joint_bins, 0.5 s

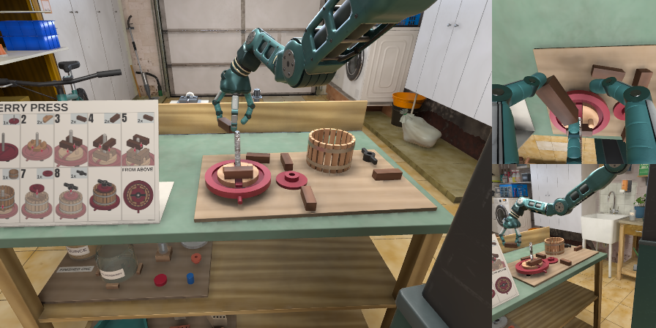R joints -7 48 52 32 -71 135, 655 137 149, -3 7 -100, -64 -77 -4, 74, tips 0 -51 152, 29 17 151, -45 26 152. Torso joints 736. Base. Camera -198 272 458, 86 -17 -47, -20 -98 0

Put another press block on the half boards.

129 122 135 153 84 68 103 128 128 128 128 128 128 128 128 128 128 128 128 128
